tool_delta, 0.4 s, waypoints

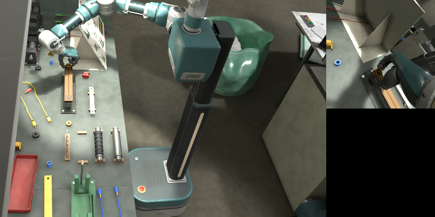R -237 1292 1459, 0 100 0, 75 0 66, 33, tips 15 23 124, 24 71 125, 6 71 126, -10 40 66, -21 39 59. Base. Camera 1389, 13 72 69, 98 -18 0

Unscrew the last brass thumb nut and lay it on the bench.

R500503502500500602500t500500500i500499500m500500500r500500500l501500499 B499499500
